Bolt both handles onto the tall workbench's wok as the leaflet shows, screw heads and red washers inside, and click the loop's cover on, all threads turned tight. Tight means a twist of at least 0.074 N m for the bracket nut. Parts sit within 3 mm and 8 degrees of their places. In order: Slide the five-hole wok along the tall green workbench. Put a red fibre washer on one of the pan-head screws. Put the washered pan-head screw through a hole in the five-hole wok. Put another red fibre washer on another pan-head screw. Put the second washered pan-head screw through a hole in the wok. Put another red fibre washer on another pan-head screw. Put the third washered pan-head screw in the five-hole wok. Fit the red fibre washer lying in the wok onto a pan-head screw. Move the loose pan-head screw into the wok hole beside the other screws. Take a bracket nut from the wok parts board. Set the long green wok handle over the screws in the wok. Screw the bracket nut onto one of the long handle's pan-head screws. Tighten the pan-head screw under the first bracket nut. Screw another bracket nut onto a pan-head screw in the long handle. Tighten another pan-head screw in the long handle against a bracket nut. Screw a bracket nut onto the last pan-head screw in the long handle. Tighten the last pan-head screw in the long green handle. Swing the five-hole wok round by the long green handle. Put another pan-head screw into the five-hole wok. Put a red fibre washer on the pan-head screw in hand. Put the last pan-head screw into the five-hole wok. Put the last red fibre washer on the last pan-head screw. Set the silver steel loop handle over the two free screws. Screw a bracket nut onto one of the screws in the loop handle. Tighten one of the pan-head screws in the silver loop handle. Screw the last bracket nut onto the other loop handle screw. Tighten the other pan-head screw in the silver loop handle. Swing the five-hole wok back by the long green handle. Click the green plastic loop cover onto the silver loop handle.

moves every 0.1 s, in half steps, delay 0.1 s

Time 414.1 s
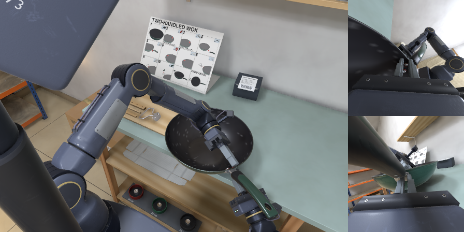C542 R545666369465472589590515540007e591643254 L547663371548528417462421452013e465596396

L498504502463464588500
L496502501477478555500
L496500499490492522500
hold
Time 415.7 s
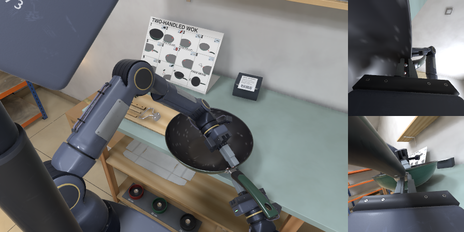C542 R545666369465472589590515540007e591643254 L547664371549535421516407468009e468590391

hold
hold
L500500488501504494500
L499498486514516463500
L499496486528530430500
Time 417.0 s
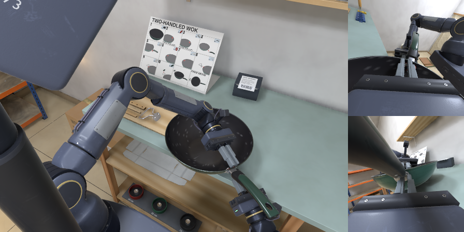C542 R545667369465472590591515540007e591643254 L546662370540522411412484456008e463603399

L500506490524524441500
hold
L504506491503500493500
hold
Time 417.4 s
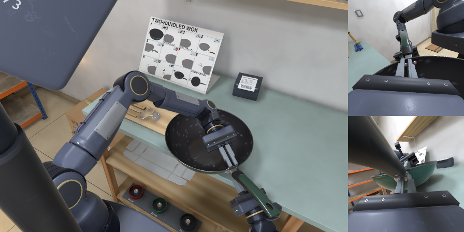C542 R546667369466472590591515539007e591643254 L545662370533522408408529474008e463607400

hold
R490494502 L502504489500500500505
R492494499 L503504491499498506500
R493494497 L504502497486484537500
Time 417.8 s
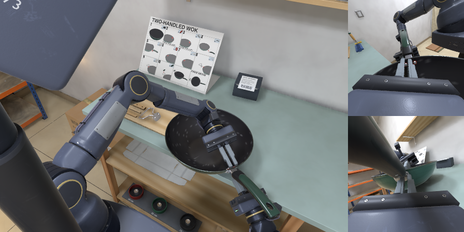C542 R546667369466472590591515539007e591643254 L545662370534522409408530473008e463607401

R494494499 L503498504472470570500
L503498508463462590500
L503500506460462595500
L503500504460462595500
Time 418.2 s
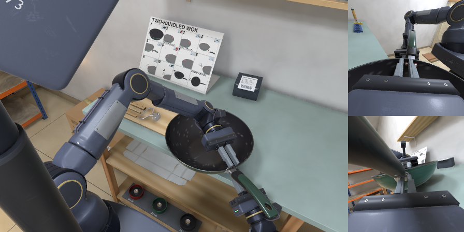C542 R545666369465472589590515540007e591642254 L546662370540522411411486457013e463603399

L502502502462462592500
L500502502462462592500
L498504502462462592497
L498504502462464592500
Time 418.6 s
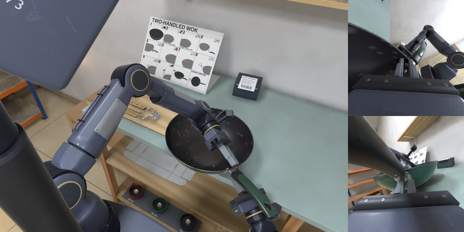C542 R545666369465472589590515540007e591642254 L547663371548527416455425451013e464596396

L498502502465466588500
L498502500478478557500
L498500500492490522500
hold
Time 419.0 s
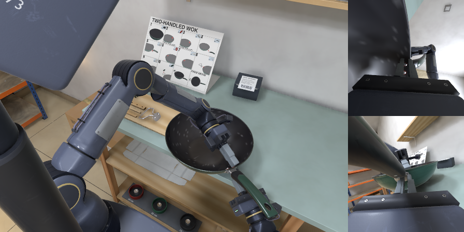C542 R545666369465472589590515540007e591642254 L547664372549535420514406468010e467590391

R496498501
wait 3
L497500496
hold
R497496505 L499502492
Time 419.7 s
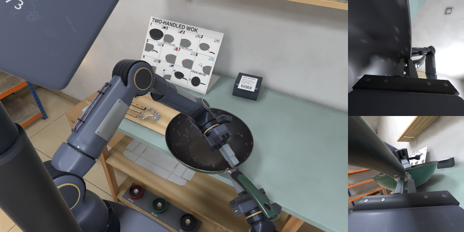C542 R545666369465472589590515540007e591643254 L547664372549535420516406469010e467590391

R495494507 L500502490
R493494507 L500502488
R493494507 L500502488500502500496
hold
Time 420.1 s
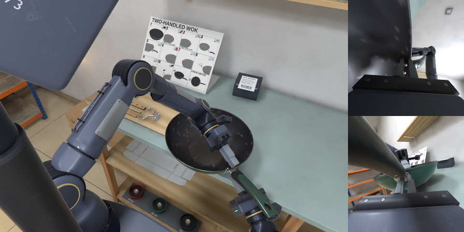C542 R545666369465472589590515540007e591643254 L547664371549535420516406468010e467590391

hold
hold
hold
hold
L500500488501502494500
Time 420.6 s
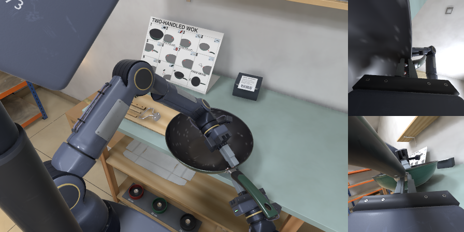C542 R545666369465472589590515540007e591643254 L547664371549535420516407468008e468590391

L502498487514516463500
L501496486528530428500
L499496486536538408500
L498498486540538405500
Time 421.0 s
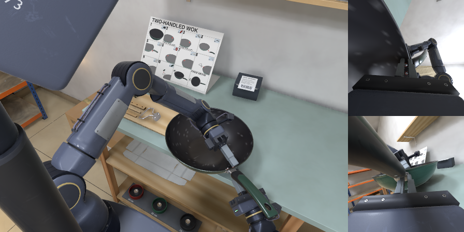C542 R545666369465472589590515540007e591643254 L547663371549530418481412456008e466593393

L496500487540538403500
L496502487540540403500
L496504487540540405500
L496506489540538405500
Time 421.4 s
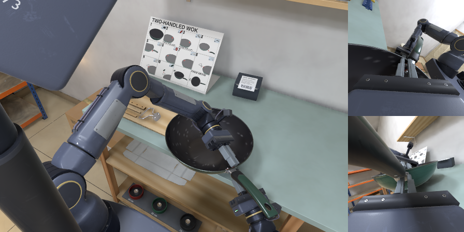C542 R545666369465472589590515540007e591643254 L546662370543523413423459451008e464600398

L496506489540538403500
L498508490538534408500
L500508490526522440500
L503508491
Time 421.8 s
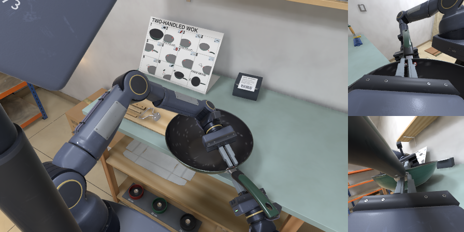C542 R545667369465472589590515540007e591643254 L545662369534522409408525471008e463606401

hold
hold
R492494503 L505506493502498498505
R494496499 L505506493499496504500
L504504499486484537500
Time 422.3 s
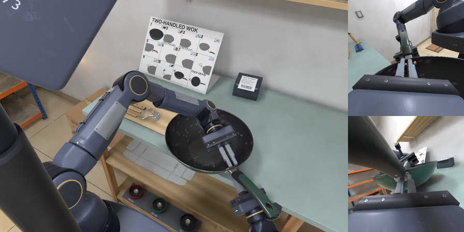C542 R546667369465472589590515540007e591643254 L545662369534522408408530473008e463607401

L501500506472472572500
L503500508464462592500
L503500506462462594500
L502500502462462594500
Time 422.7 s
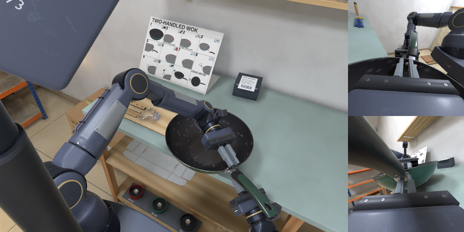C542 R545667369465472589590515540007e591643254 L546662371541522412414477454013e463604400

L502502502462462592500
L500502502462462592500
L498502502462462592497
L498504502462462594500
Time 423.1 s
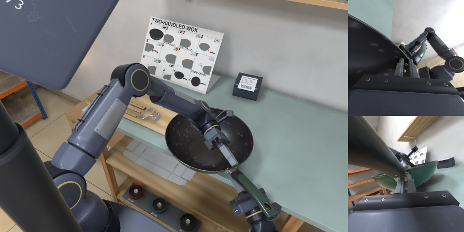C542 R545666369465472589590515540007e591643254 L547663371548528417463420452013e464597396

L498504502465466586500
L498502500477478555500
hold
hold
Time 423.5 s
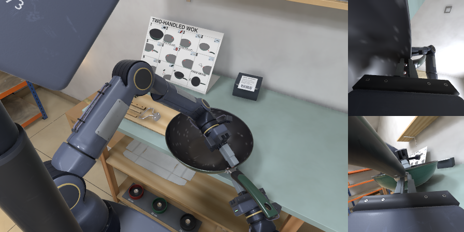C542 R545666369465472589590515540007e591643254 L547664372549535420515406469010e467591391

hold
hold
L498498498500500500500
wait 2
L498500498
L497500496
R496496503 L499502492
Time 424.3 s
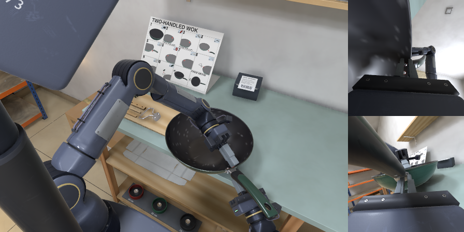C542 R545666369465472589590515540007e591643254 L547664372549535420516406469010e467590391

R495494507 L500502490
L500502490
L500502490500500500496
hold
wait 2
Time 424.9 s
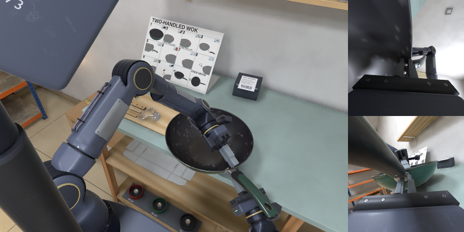C542 R545667369465472589590515540007e591643255 L547664371549535420516406468009e467590391

L500500488501504494500
L502498487514516463500
L500496488530530428500
L499496486538538408500
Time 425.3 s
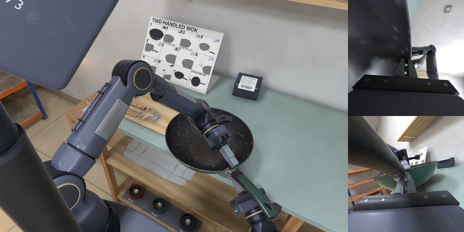C542 R545667369465472589590515540007e591643255 L547664371549534420506407465008e467591392

L499498486538538406500e496536521
L498498486540540403500
L498500486540538403500
L496502487538538406500
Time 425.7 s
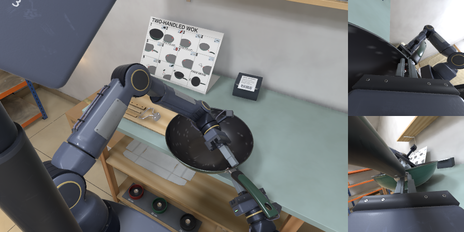C542 R545667369465472589590515540007e591642255 L547663371546525415441437449008e464597397

L496504489538538406500
L496506489540538403500
L496506491539534410500
L498508490526522440500
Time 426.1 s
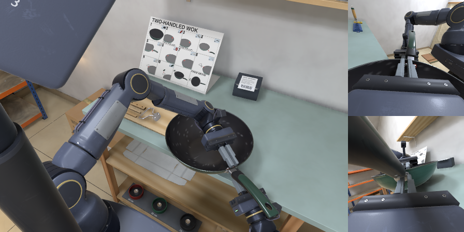C542 R545667369465472589590515540007e591642255 L546662370537521410407502462008e464605400

L503508491
hold
hold
R492494501 L503506493502500500505
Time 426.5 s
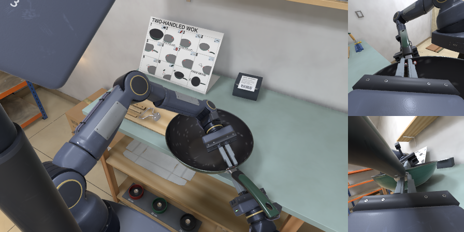C542 R545667369465472589590515540007e591642255 L545662370534522408408530473008e463607400

R494496499 L503506493499496504500
L504504501486484537500
L503500508472470572500
L503500508464462592500
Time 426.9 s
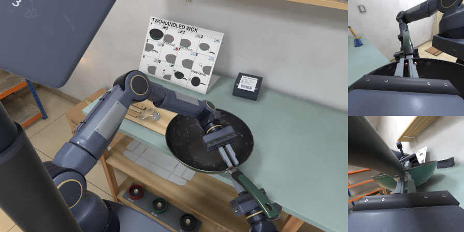C542 R545667369465472589590515540007e591642254 L546662370536521409407512466013e464606400

R496496499 L503500504462462594500
L503500504464462592500
L501502504462462594500
L500502502462462594500
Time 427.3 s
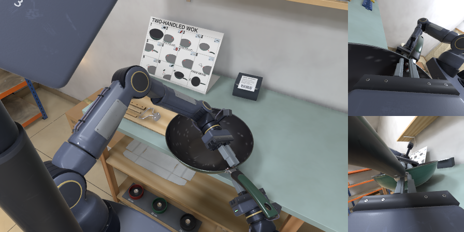C542 R545666369465472589590515540007e591642254 L547663371545524414434445449013e464600398

L498504502462462592497
L500504502462462592500
L498504502463464588500
L498502500477478555500
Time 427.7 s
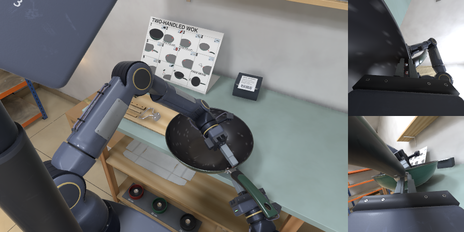C542 R545666369465472589590515540007e591642254 L547664372549532419497408462010e466593393

L496500501490490524500
hold
hold
L498498498
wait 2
L498498498
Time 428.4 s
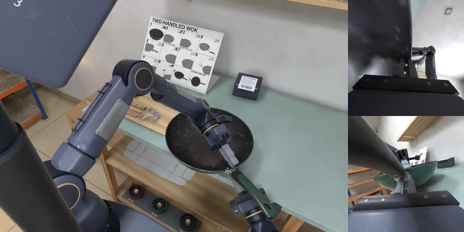C542 R545666369465472589590515540007e591642254 L547664372549535420516406469010e468590391

L497500496
R496496503 L501502492
R495494507 L500502490
L500500490
L500500490500502500496
R493494507
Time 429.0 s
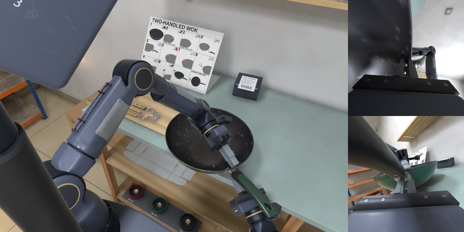C542 R545666369465472589590515540007e591642254 L547664371549535420516406469010e468590391

L500502490
hold
hold
hold
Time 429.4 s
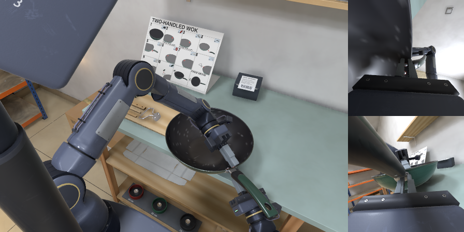C542 R545667369465472589590515540007e591643255 L547664371549535420516406469008e468590391

L500500490503502493500
L500498488516514463500
L500496488530530428500
L498496486537538410500
L498496486538540404500
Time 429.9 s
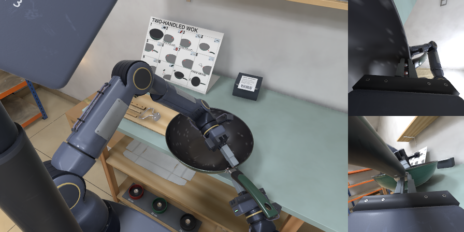C542 R545667369465472589590515540007e591643255 L547664371549532419490410458008e466592393

L496500487538540406500
L494502487540540405500
L492506487540538405500
L492510489540538405500
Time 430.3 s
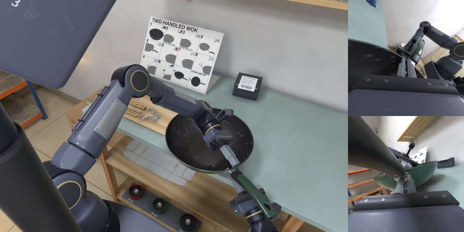C542 R545667369465472589590515540007e591643255 L547662370545523414428451450004e464599398

L492512489540538405500
L492512491537536414500
L493514493524520451500
L497514494511508482500
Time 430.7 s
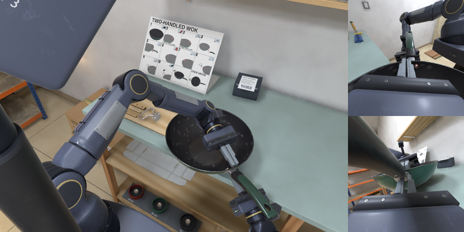C542 R545667369465472589590515540007e591643255 L546661369536520409407519468002e463606400

hold
hold
R498498500 L498498500500500500500
hold
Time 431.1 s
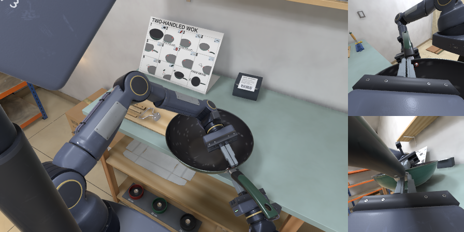C542 R545667369465472589590515540007e591643255 L546661369534520408408528472002e463607401

hold
R498500498
hold
L496502499502500500511
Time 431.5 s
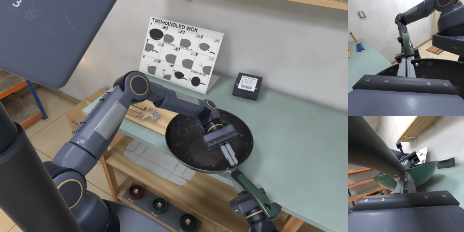C542 R545667369465471589590515540007e591643255 L546661370534520408408528472002e463607401

hold
R498498498498502498500 L496502499499498504500
L496506503488488535500
R498496498 L495512507476474569500
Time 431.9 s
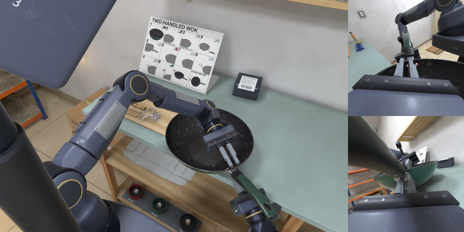C542 R545667369465473590591515540007e591643254 L546661370535520408408525470013e463607401

L497512507469466589500
L501506504464462592500
L502500502462462592500
L502500502462462592500
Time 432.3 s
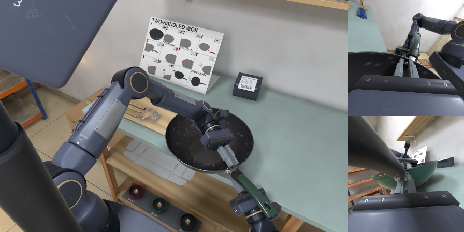C542 R545667369465473590591515539007e591642254 L546663371543523413422461451013e463602399

L502502502462464592500
L500504500462464592497
L498504502462462594500
L496504503465464590500
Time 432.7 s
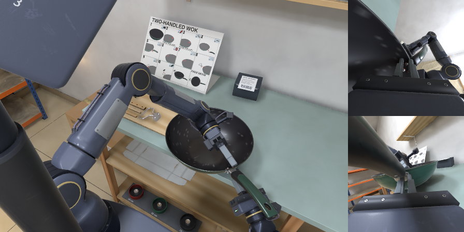C542 R545667369465473590591515539007e591642254 L547664371548530418478413456013e465595395

L498502500476476557500
L498500498490490524500
hold
hold
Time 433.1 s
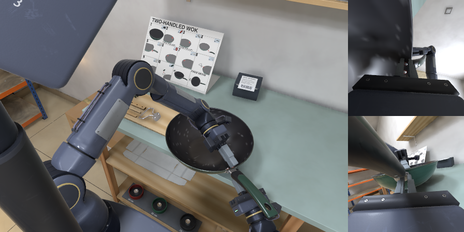C542 R545667369465473590591515539007e591642254 L547664372549535420516406469010e467590391

hold
hold
L498498500500500498503
hold
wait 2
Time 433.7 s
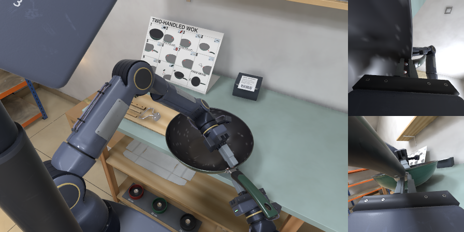C542 R545667369465473590591515539007e591642254 L547664372549535420515406469010e467591391

L496498501500500500496
hold
hold
L498498498
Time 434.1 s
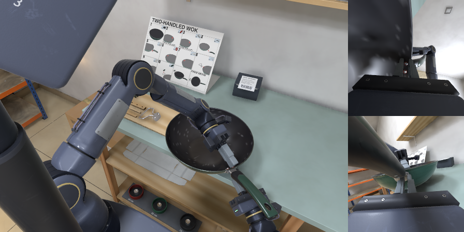C542 R545667369465473590591515539007e591642254 L546664372549534420515406469009e467590391

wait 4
L498498498
L499500496
R496496503 L501500492
R495494507 L500502488
L500504488
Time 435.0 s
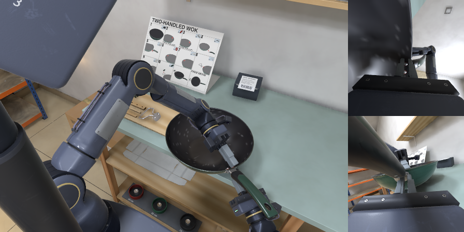C542 R545667369465473590591515539007e591642254 L547664371549534420515406469009e467590391

L500502490500502500495
hold
hold
hold
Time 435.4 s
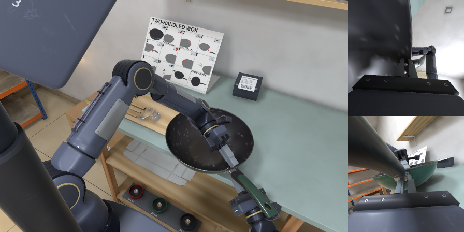C542 R545667369465473590591515539007e591642254 L547664371549535420515406468009e467590391

hold
hold
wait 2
R495494505498496511500
R493494505493494519500 L500504488
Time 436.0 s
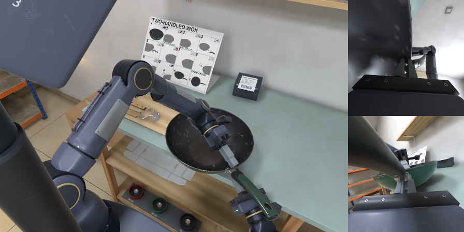C542 R545667369465473590591515539007e591642254 L547664371549535420515406468008e467590391

R493494505492492524500
R493494505492492522500
R495494505495494515500
R495494507499498504500 L500504488502502498500
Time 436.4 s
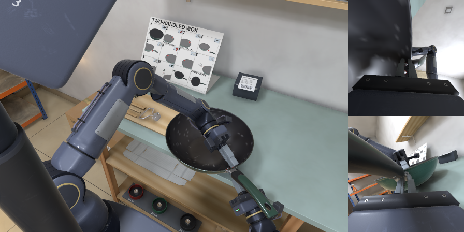C542 R545666369465472589585529543007e592640256 L547664371549535420515406469008e467590391

R495494507503502491500 L500502488506506489500
R495494507507506482500 L500502488510510478500
R497494507508510478500 L500502488511512470500
R497494507508510478500 L500502488511512470500
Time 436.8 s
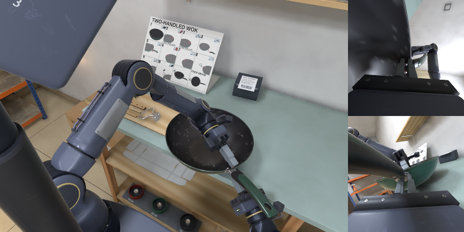C542 R545667369464472589587526543007e592640256 L547664371549534420507407465008e467591392

R495494507505506485500 L500502488507508481500
hold
R493494507497498507500
R493494505493494518500
